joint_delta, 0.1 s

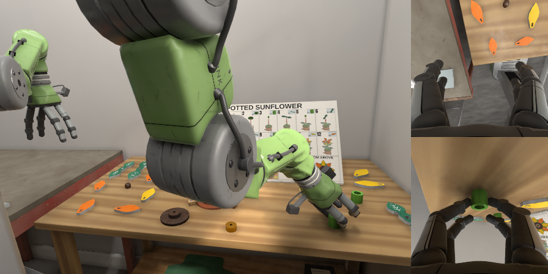R joints 12 -14 16 78 134 60 125, 478 -380 33, 42 -49 -77, 76 65 0, 26, tips 18 -21 146, 18 22 146, -18 20 146, -18 -20 146. L joints 42 -38 79 73 64 -152 112, 325 418 247, 0 0 -100, 0 -100 0, 126, tips 18 74 147, 18 -74 147, -18 -74 147, -18 74 147. Torso joints 795. Base. Camera -149 -307 402, 88 40 -26, 39 -92 -7

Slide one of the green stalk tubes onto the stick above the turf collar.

R500500500500500500500481t500513496i500482494m500483494r500517494 B500500500
